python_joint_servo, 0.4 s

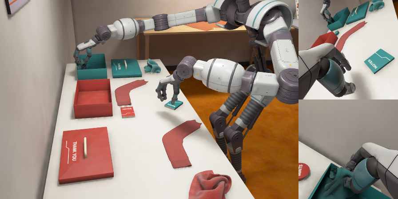R joints 93 42 -68 58 50 -43 31, 1015 -445 114, 20 -3 -98, 97 -13 20, 11, tips 21 43 151, 30 74 154, 6 75 154. L joints 75 61 -58 113 83 -57 -20, 640 209 102, 1 0 -100, -46 89 -1, 41, tips 21 -28 154, 30 -88 155, 6 -89 155. Torso joints 462. Base. Camera 1166 1404 789, -29 -83 -47, -95 32 2
right.servo_j([1.627, 0.741, -1.188, 1.015, 0.868, -0.755, 0.543])
right.gripper.move(0.011)
right.move_thumb(0.021, 0.043, 0.151)
right.move_index(0.030, 0.074, 0.154)
right.move_middle(0.006, 0.075, 0.154)
left.servo_j([1.301, 1.071, -1.015, 1.974, 1.449, -0.993, -0.342])
left.gripper.move(0.041)
left.move_thumb(0.021, -0.028, 0.154)
left.move_index(0.030, -0.088, 0.155)
left.move_middle(0.006, -0.089, 0.155)
torso.move(0.462)
base.move(0.000, 0.000, 0.000)

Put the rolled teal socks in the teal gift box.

right.servo_j([1.611, 0.725, -1.210, 0.979, 0.864, -0.710, 0.552])
right.gripper.move(0.000)
right.move_thumb(0.023, 0.049, 0.150)
right.move_index(0.030, 0.069, 0.152)
right.move_middle(0.006, 0.074, 0.153)
left.servo_j([1.299, 1.070, -1.016, 1.973, 1.449, -0.992, -0.343])
